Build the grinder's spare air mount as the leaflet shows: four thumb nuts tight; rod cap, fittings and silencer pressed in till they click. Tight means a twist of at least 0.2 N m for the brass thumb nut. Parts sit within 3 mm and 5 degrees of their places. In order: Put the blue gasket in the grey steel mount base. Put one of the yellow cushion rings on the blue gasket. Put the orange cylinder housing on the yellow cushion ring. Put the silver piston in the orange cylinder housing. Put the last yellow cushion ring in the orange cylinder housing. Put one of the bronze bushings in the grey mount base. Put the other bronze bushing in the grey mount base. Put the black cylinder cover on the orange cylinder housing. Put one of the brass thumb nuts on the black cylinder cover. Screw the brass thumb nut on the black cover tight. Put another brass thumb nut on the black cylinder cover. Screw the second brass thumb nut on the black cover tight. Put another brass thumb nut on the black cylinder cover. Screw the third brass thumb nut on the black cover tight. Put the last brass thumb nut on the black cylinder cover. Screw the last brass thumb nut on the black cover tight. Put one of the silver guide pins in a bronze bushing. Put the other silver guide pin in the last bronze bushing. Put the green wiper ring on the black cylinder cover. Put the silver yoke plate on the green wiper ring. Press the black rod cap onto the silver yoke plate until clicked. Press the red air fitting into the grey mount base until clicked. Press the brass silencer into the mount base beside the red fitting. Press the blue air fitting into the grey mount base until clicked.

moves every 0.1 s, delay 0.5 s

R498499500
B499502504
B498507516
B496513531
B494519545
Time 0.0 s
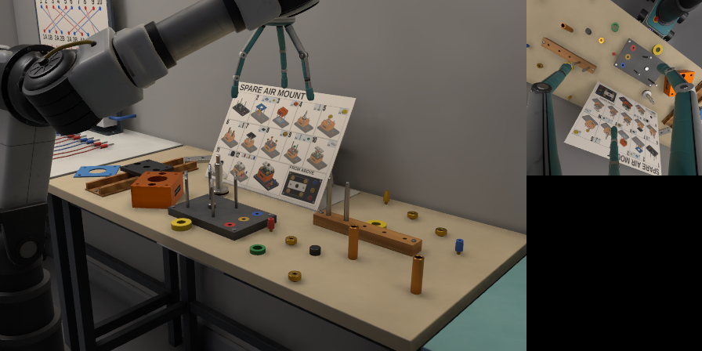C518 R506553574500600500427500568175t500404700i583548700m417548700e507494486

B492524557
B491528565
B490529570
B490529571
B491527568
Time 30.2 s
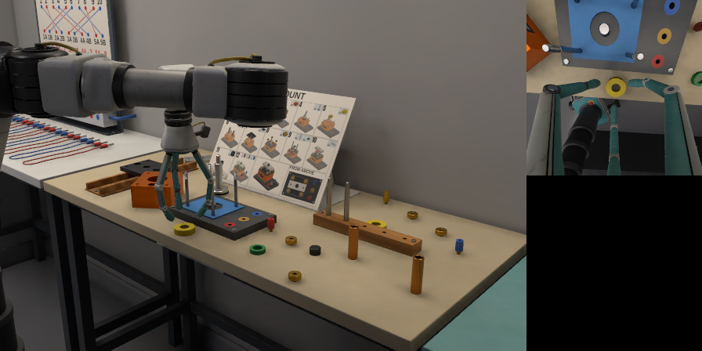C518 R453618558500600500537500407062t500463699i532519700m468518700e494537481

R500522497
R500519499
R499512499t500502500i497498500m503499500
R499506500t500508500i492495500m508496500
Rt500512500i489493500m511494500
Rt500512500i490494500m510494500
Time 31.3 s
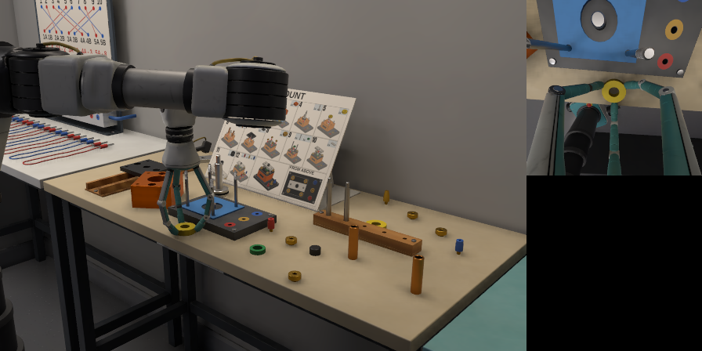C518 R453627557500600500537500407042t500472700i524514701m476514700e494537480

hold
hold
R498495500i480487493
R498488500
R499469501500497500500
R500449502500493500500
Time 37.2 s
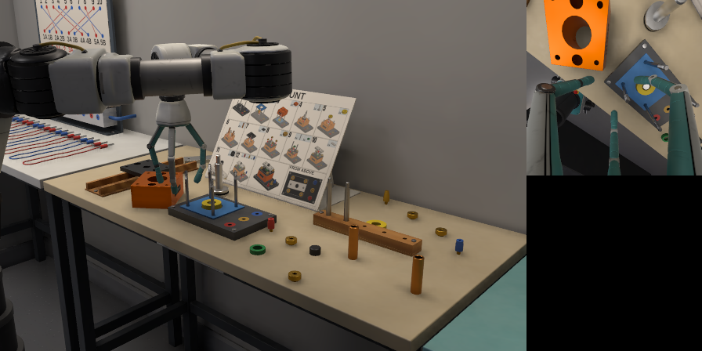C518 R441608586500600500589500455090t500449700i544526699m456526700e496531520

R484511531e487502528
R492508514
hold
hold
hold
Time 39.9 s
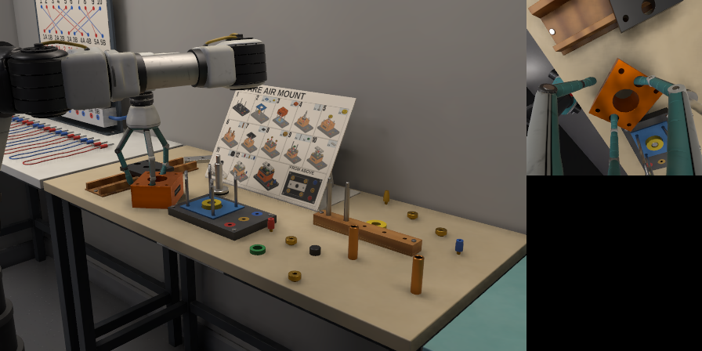C518 R423617612500600500599500487081t500456700i540523700m457525699e486534551

Rt500506500
Rt500505500
Rt500504500
Rt500505500
Rt500507498i491495499m509495498
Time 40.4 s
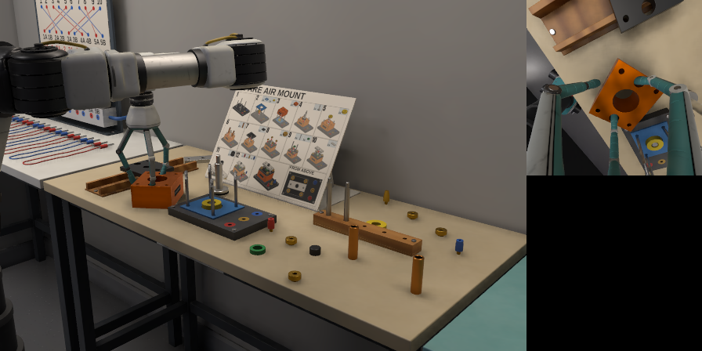C518 R423617612500600500599500487076t500464700i541524699m456525700e486534551

Rt500524492i468482493m532481493
Rt500539484i449470482m551470483
Rt500544481i444466477m557467478
Rt500543482
Rt500542483
Ri445465477m556466479
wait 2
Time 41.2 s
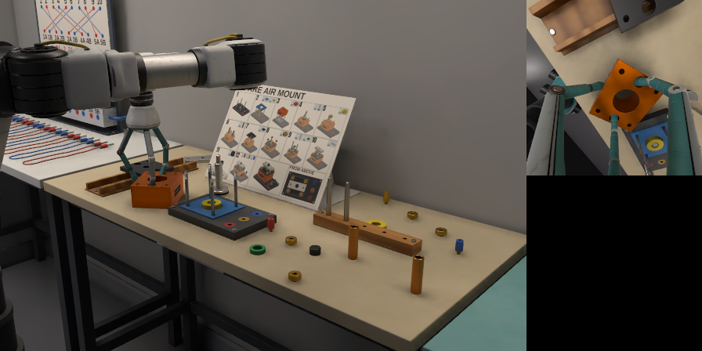C518 R423617612500600500599500487067t500473698i538523699m459524699e486534551

R499494499
R499487499500499500500
R499467499500492500500
R499445499501485500500i446464477
R501430496501479499500
R505422492501477498500i445466477m556466478e504471487
R514430484501476497500e508476478
R523441477501476497500
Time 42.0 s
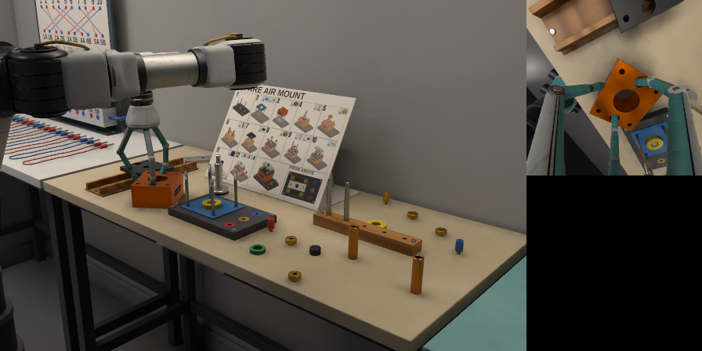C518 R423616612500600500599500489066t500474698i537524699m460525699e486533551

R534456467501476497500e518489453
R544466460500476497500e521496441
R550474454500476497500e520502432
R553478451500476497500e517508428
R553481450501475497500e513511425
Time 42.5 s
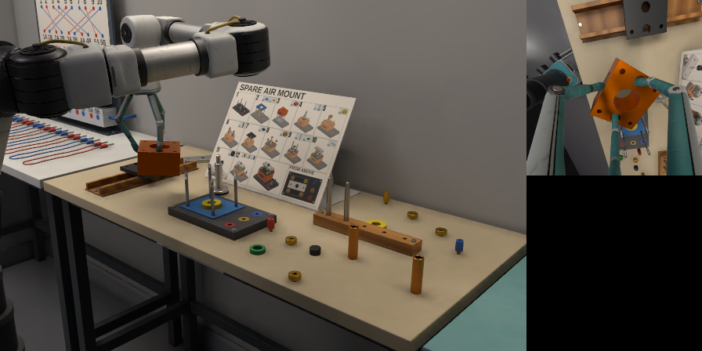C518 R427591608500600502598499519066t500474698i538524699m460525700e489524544

R551484451501475496500
R546493456501475496500
R538502463500477496500
R525508475500483497500
R512508487
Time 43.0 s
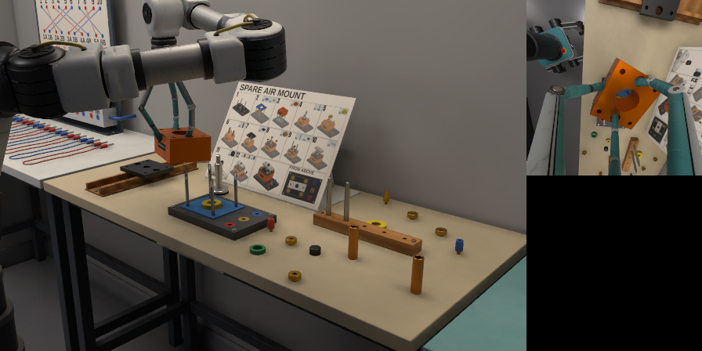C518 R447582592501600503586497550066t500474698i537525699m460525700e496525518

R503505495
R499501498
R498499499
hold
hold
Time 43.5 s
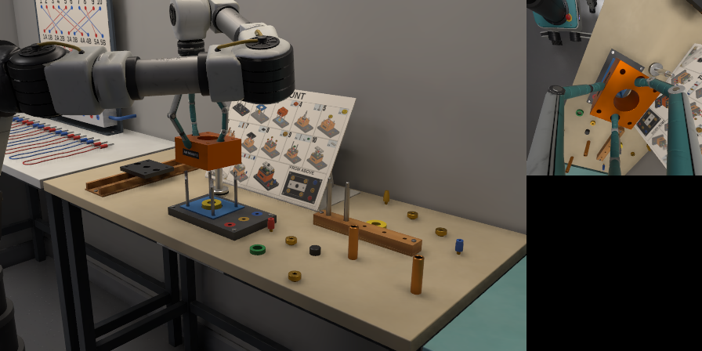C518 R461584578502600504569496572066t500474698i537525699m460525700e497530498

R498494499501500498500
R498494499
R498494499502500498500
hold
hold
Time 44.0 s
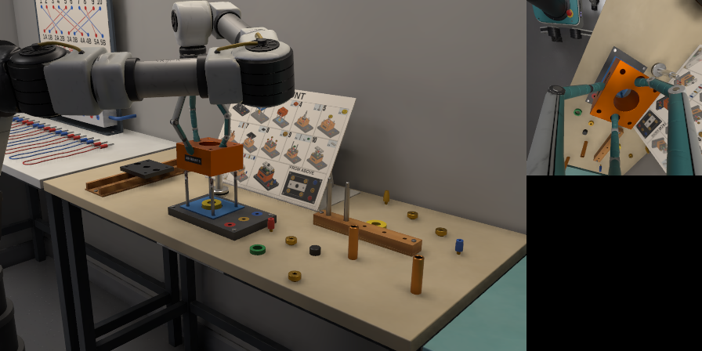C518 R462586578503600504569496573066t500474698i537525699m460525700e497531497

R498494498504500498500
R498495498506500498500
R498496498506500498500
R498497498
R498498499
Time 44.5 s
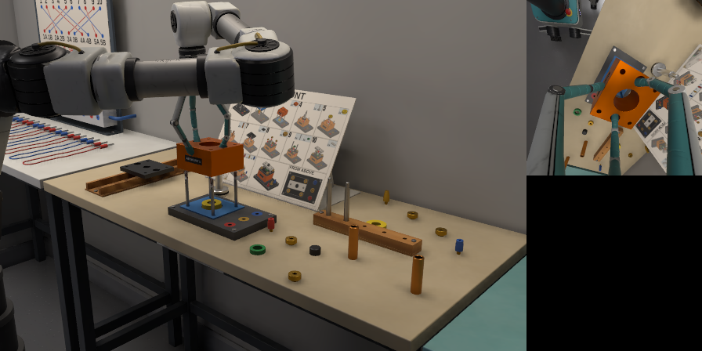C518 R462586578503600504569495573066t500474698i537525699m460525700e497531497

R498499500
R498501499
R498504498
R498507498
R498510498i445464477
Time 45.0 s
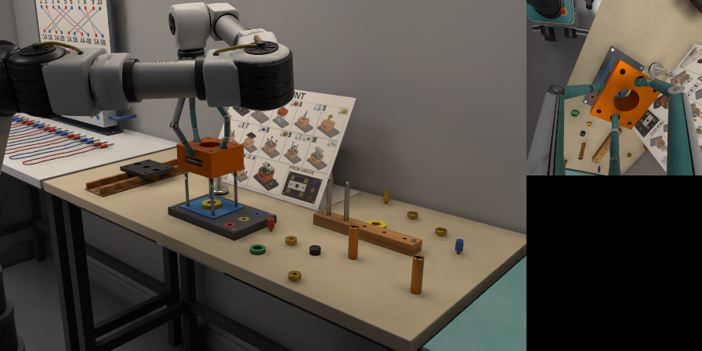C518 R462587578504600509568491572066t500474698i537525699m460525700e496532494

R499511498
R499511498t500540484m554463478
R500510499
R501509499
R502504500i444464475m555465478
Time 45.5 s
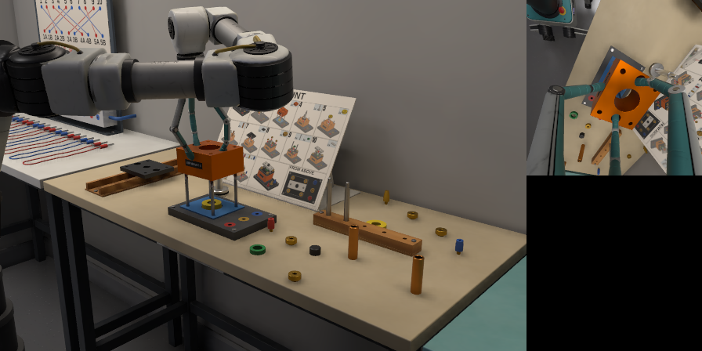C518 R461590578505599509568490572066t500475697i538525700m461526699e496532493

R500495498
R498495498i444465476m556467478
R498499499
R497508499
R497518499
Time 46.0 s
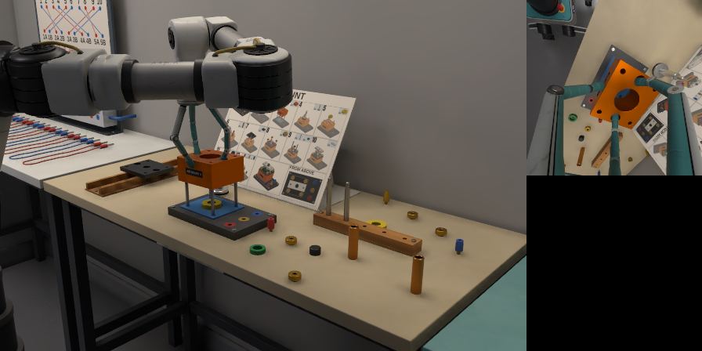C518 R462595578504600508569491572066t500473697i538524700m460525699e496533493

R498525499
R498527499
R498522499
R498516499
R498512499
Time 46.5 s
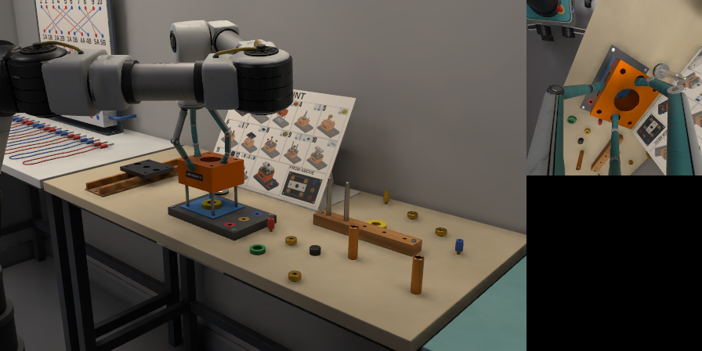C518 R462598578504600509569491572066t500474697i538524700m460525699e496533492

R498510499
hold
hold
hold
hold
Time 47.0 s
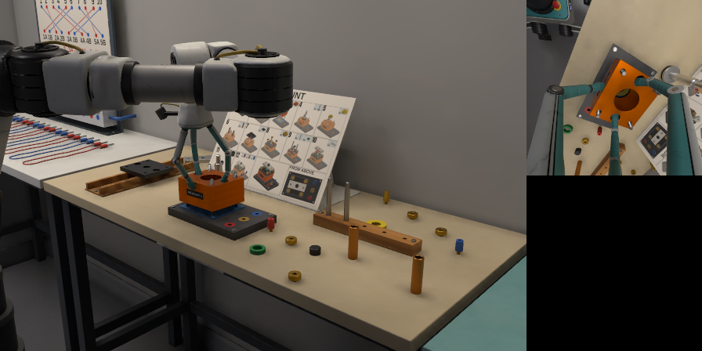C518 R462609578504600509569491572066t500474697i538525700m460525699e496535491

R498500500500500500500t500522493i470481492m530482493
Rt500501500i500500501m500500501
Rt500499500i501500500m499500500
Rt500499500i501501500m499501500
Rt500499500i501501500
Rt500498500i502501500m499501500
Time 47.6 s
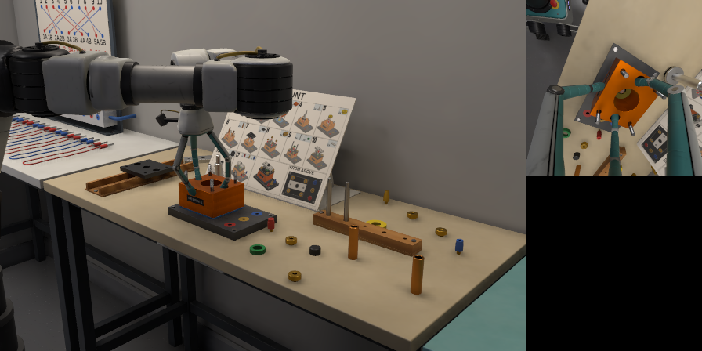C518 R462611578504599510569490572066t500474697i538525700m460525699e496535491

R499499499t500485501i507503500m494503500
Rt500479502i508502500m491504500
Ri505500500m494502500
hold
Ri503499499m495501499
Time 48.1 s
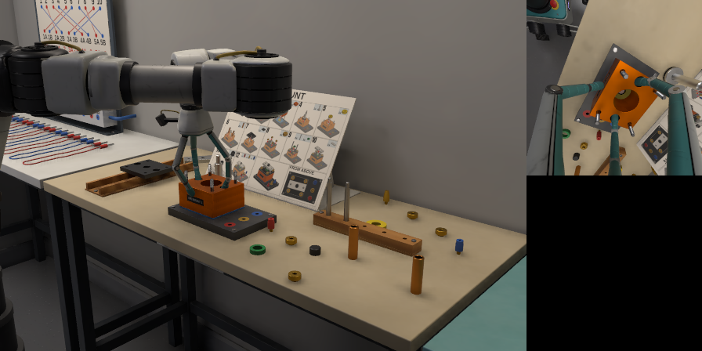C518 R462611578504599510569490572073t500471697i540526700m457527700e496535491

Ri503498499m494501499
R499486500i504499499m493501499
R499464501500501500500m492502499
R501450512499509501500t500506500i496497500m504496500
R504451530499522502500t500511500i489494500m511494500
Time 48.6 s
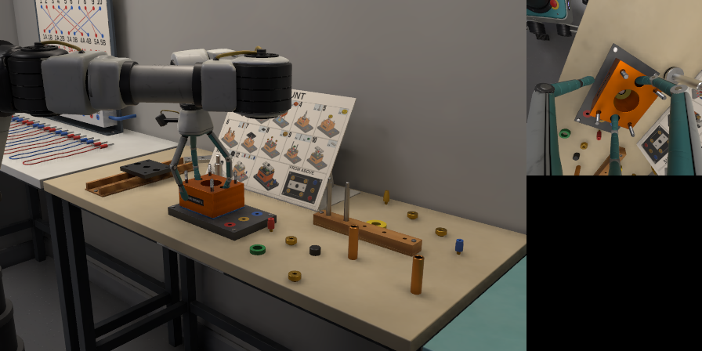C518 R462611578504599510569490572092t500449699i544527700m454528700e496535491

R507462550498534504500t500512500i489494500e504486554
R509473564497543504500t500512500i489494500m510495500e502484564
R509480570497548504500t500512500i490495500m510494500e497483570
R510484572497550503500t500512500i490495500m510494500
R509491570497549503500t500505500i490495500m510494500
R509502566498546502500t500504500i496498500m510495500
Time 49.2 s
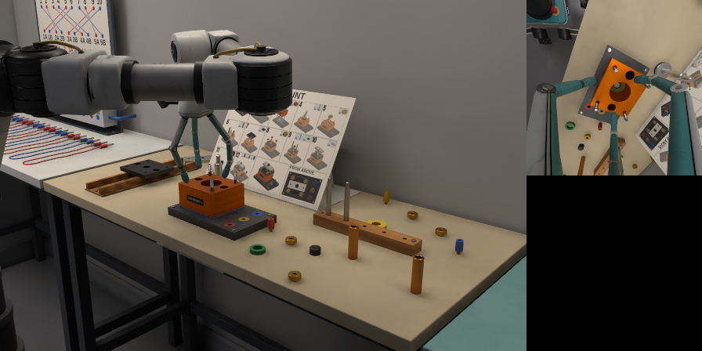C518 R463598583504600509577491563078t500458699i539522699m457524699e497533500

R506510551498537501500i496498500m504498500
R504512532499524500500m504498500
R501508514t500502500i497498500m503498500
R500504504t500509498i490494497m511494497
Rt500500501i500499500m500500501
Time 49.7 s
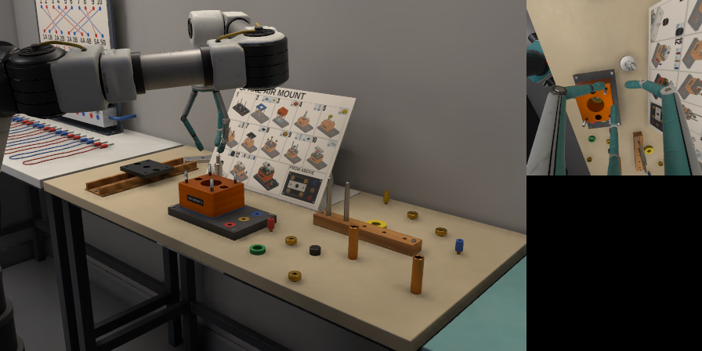C518 R467592610501600501600499503044t500474699i523514699m472516699e494527528

R499500500501500500500t500496501i503501501m498501501
hold
Rt500498500
hold
R498505499
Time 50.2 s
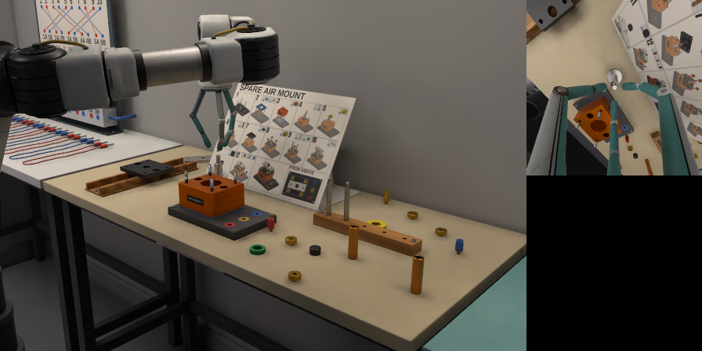C518 R469596621500600499597499477025t500481698i516509698m483510698e492528536

R498517499
R499528498
R499535499
R499532499e501509499
R499522499
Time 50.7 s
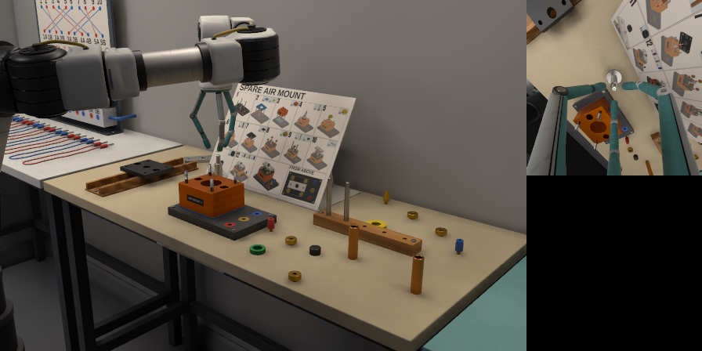C518 R469596621500600500597500477036t500475700i521512699m479512699e492528535

R499512499t500506500i495498500m505497500
Rt500512500i490495500m509494500
Rt500513500i490494500m510494500
Rt500503499i497498499m503498499
Rt500507497i491495496m510495496
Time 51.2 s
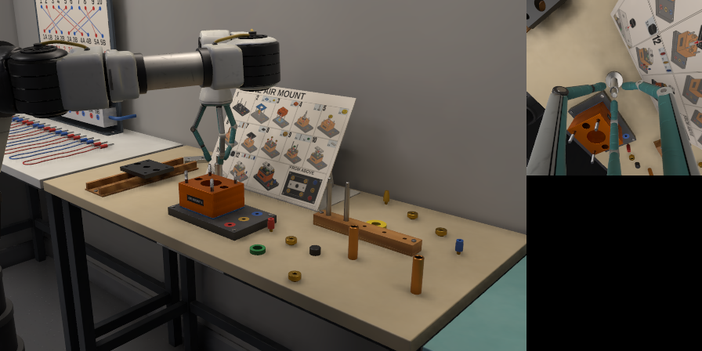C518 R469607621500600500597500477036t500475700i521512699m479512699e493532535

Rt500513495i484490493m517490493
Rt500516494i481489492m520488492
R498499499
hold
hold
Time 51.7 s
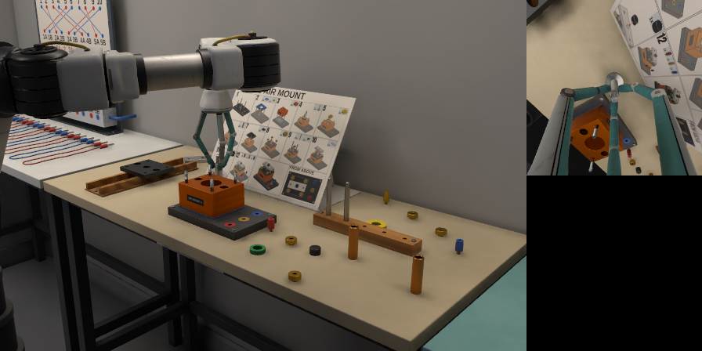C518 R469609621500600500597500477018t500485700i513508699m486508699e493532535

R499495499
R499488499
R499469498
R498449496
R498435493
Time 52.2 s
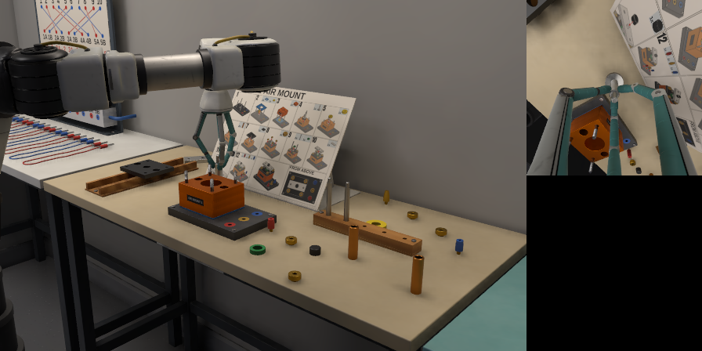C518 R469610621500600500597500477014t500487698i511507699m488507699e493532535

R497430487
R497432478
R497437468e503482478
R497450454e507489465
R496465443e509496454
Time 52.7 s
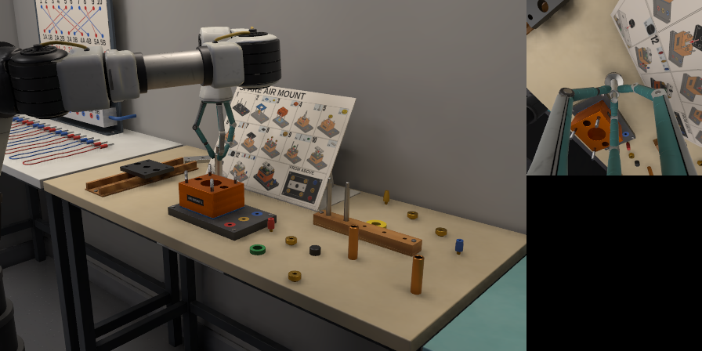C518 R469597620500600500597500477014t500487698i511507699m488507699e493529534

R496483435
R496498433t500514495m519487491
R496518439
R496531449
R496532466
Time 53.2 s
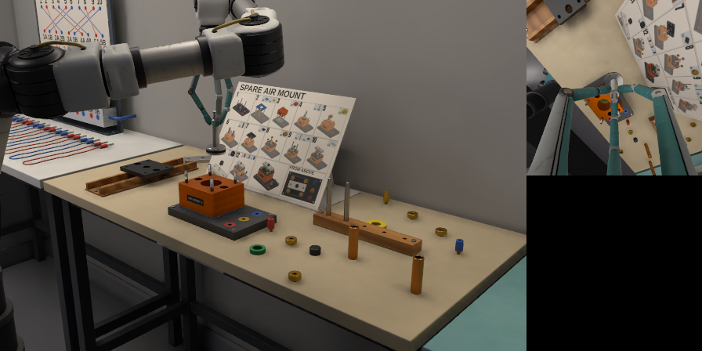C518 R468575607500600501597500477014t500487698i511507699m488508699e495523524

R497524482
R497514493
R498508498
R498504499
hold
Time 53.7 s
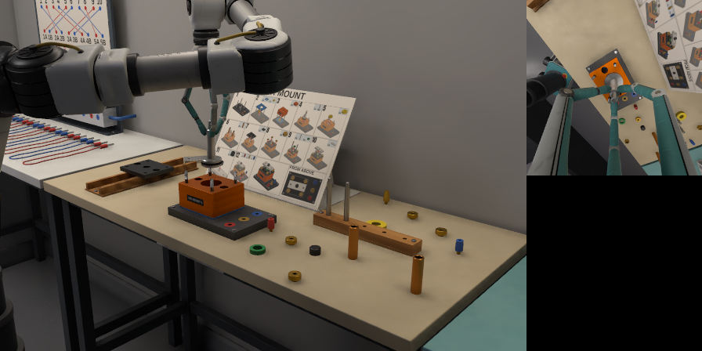C518 R467582585501600501597500477014t500487698i511507699m488507699e497529504

hold
R499499499
hold
hold
R498501500500500499500
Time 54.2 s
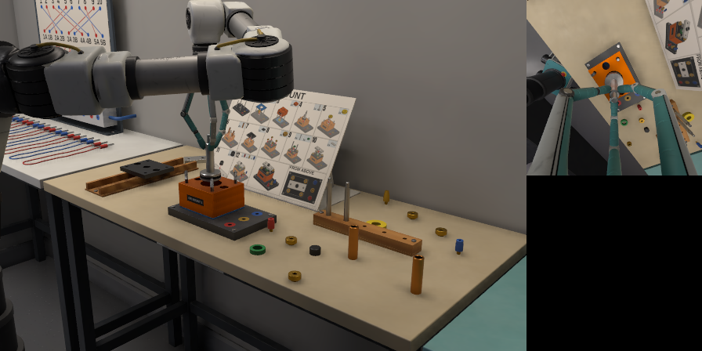C518 R467586583500600500597500477014t500487698i511507699m488507699e497530502

R498505501500500498500
R497509501
R498511500
R498516499
R499520499
R499525499
R499525499
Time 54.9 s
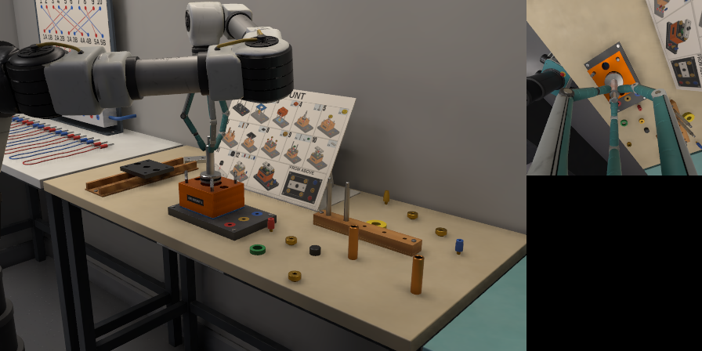C518 R467588583502600500597498477014t500487698i511507699m488507699e497530502

R498522499i482489492m518486491
R498517499
hold
hold
hold
